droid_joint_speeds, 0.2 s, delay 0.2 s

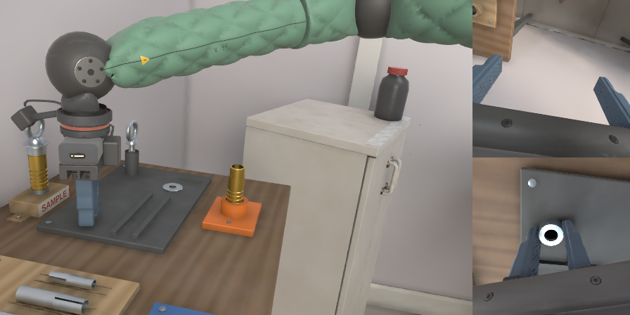R joints 94 54 -106 95 -90 76 23, 818 -373 15, 0 0 -100, 31 -95 0, 27. L joints 96 39 -87 89 94 -97 51, 867 189 238, 0 0 -100, 0 100 0, 110. Torso joints 558. Base. Camera 544 116 302, 12 -94 -33, -98 -16 9

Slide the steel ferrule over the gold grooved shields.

[0.08, 0.12, 0.03, 0.15, 0.02, 0.09, -0.16, 0.83, 0.00, 0.00, 0.00, 0.01, 0.00, 0.00, 0.00, 0.00, 0.000, 0.000, 0.000, 0.00]
